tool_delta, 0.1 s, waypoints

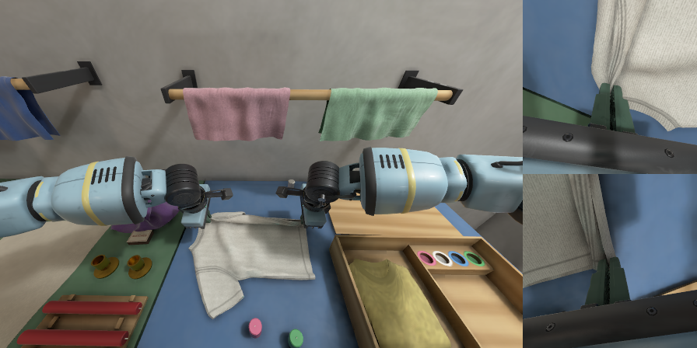R 135 448 344, 0 96 26, 2 -26 96, 3. L -171 448 348, 0 95 31, -2 31 -95, 3. Base. Head 0 38. Camera 480, 0 61 79, 100 0 0

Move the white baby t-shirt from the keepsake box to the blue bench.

R500511507522500500497 L499487509482500500497 B500500500 E500505
